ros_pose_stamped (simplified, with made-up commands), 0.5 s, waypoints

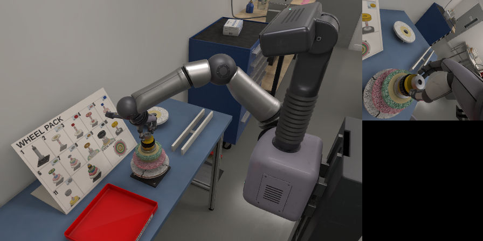R 511 -31 202, 0 0 -100, 3 -100 0, 37, tips 12 14 104, 20 64 105, 5 64 105, -9 34 55. Base. Camera 49 566 806, 38 -71 -59, -88 -47 0
pose: {position: {x: 0.5115, y: -0.0311, z: 0.2020}, orientation: {x: -1.000, y: -0.013, z: -0.001, w: 0.001}}
gripper: {position: 0.0370}
thumb: {thumb_x: 0.0124, thumb_y: 0.0143, thumb_z: 0.1041}
index: {index_x: 0.0202, index_y: 0.0640, index_z: 0.1049}
middle: {middle_x: 0.0050, middle_y: 0.0637, middle_z: 0.1051}
ring: {ring_x: -0.0085, ring_y: 0.0336, ring_z: 0.0553}
base: {forward: 0.0000, left: 0.0000, turn_left: 0.000}

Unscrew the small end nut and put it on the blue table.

pose: {position: {x: 0.5113, y: -0.0312, z: 0.2020}, orientation: {x: -1.000, y: -0.018, z: -0.001, w: 0.001}}
gripper: {position: 0.0191}
thumb: {thumb_x: 0.0124, thumb_y: 0.0263, thumb_z: 0.1041}
index: {index_x: 0.0203, index_y: 0.0530, index_z: 0.1049}
middle: {middle_x: 0.0050, middle_y: 0.0527, middle_z: 0.1051}
ring: {ring_x: -0.0086, ring_y: 0.0335, ring_z: 0.0548}
base: {forward: 0.0001, left: 0.0000, turn_left: 0.000}
